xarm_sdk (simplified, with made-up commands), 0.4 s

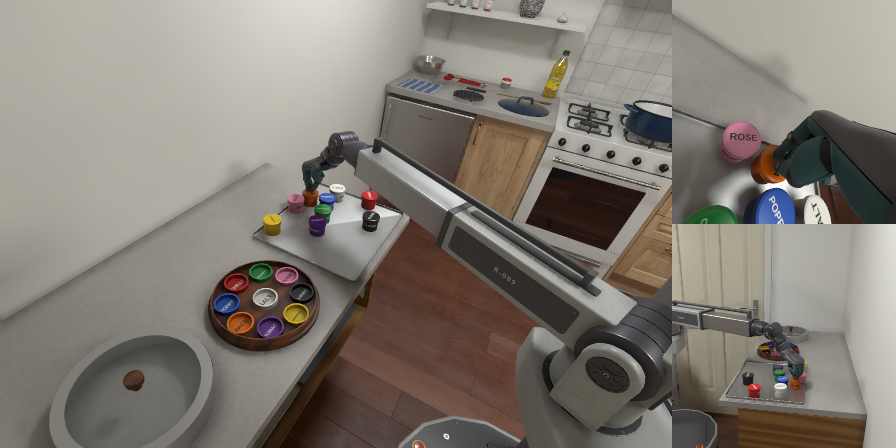R 670 -608 924, 0 -1 -100, 76 -64 0, 0, tips 16 45 121, 24 54 121, 6 51 123, -9 31 77, -18 32 69. Camera 508 419 1565, 5 -80 -60, -99 -13 9
arm.set_servo_cartesian([670.1, -607.7, 923.9, 179.8, 0.4, 49.9])
arm.set_gripper_position(0)
arm.move_thumb(16.1, 44.8, 121.2)
arm.move_index(23.8, 53.9, 120.9)
arm.move_middle(6.1, 51.0, 122.5)
arm.move_ring(-9.0, 31.4, 77.3)
arm.move_little(-18.1, 32.0, 68.9)

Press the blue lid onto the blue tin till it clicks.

arm.set_servo_cartesian([653.2, -603.4, 940.9, 179.9, 0.1, 49.8])
arm.move_thumb(17.3, 60.9, 113.3)
arm.move_index(21.8, 46.3, 118.3)
arm.move_middle(5.2, 42.6, 117.8)
arm.move_ring(-8.9, 30.1, 71.7)
arm.move_little(-16.2, 31.2, 62.1)
